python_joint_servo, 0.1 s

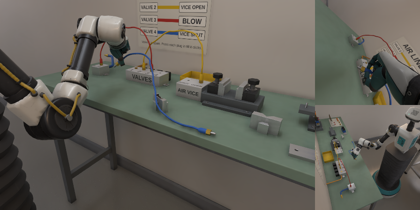R joints 19 18 118 32 -73 -30, 558 -248 984, 48 -6 -88, 72 60 35, 2, tips 18 34 106, 18 57 109, 7 45 62, -10 43 56, -22 42 51. Torso joints 347. Base. Camera -199 -662 1181, 86 30 -41, 33 -94 0
arm.servo_j([0.333, 0.313, 2.054, 0.564, -1.269, -0.518])
arm.gripper.move(0.002)
arm.move_thumb(0.018, 0.034, 0.106)
arm.move_index(0.018, 0.057, 0.109)
arm.move_middle(0.007, 0.045, 0.062)
arm.move_ring(-0.010, 0.043, 0.056)
arm.move_little(-0.022, 0.042, 0.051)
torso.move(0.347)
base.move(0.000, 0.000, 0.000)

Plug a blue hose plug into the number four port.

arm.servo_j([0.281, 0.435, 1.936, 0.710, -1.045, -0.815])
arm.gripper.move(0.000)
arm.move_thumb(0.021, 0.055, 0.093)
arm.move_index(0.023, 0.036, 0.094)
arm.move_ring(-0.011, 0.043, 0.055)
